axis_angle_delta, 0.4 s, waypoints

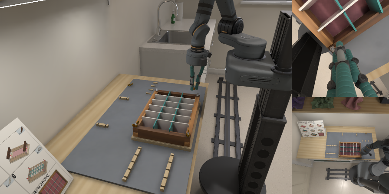R 303 91 129, 1 0 -100, 99 11 1, 17. Base. Camera 205 1134 671, 29 -81 -50, -95 -31 -3

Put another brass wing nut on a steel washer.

position: -2.3 -0.3 -1.2; rotation: 0.00 0.12 0.99 5.3; gripper: 0.9
base: 0.0 0.0 0.0
